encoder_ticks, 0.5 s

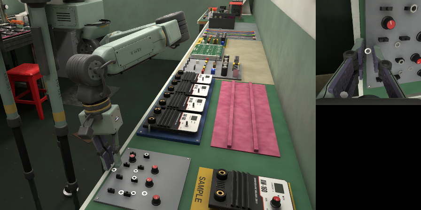R joints 10 108 92 106 82 87 -25, 480 -437 833, 17 -1 -99, 99 -1 17, 14. Torso joints 577. Base. Camera 735 -927 1264, -24 86 -45, 96 26 0
2165,3279,3096,3251,2982,3039,1767,14,577,0,0,2048

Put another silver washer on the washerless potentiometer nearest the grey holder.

2171,3281,3104,3258,2999,3043,1756,13,577,0,0,2048
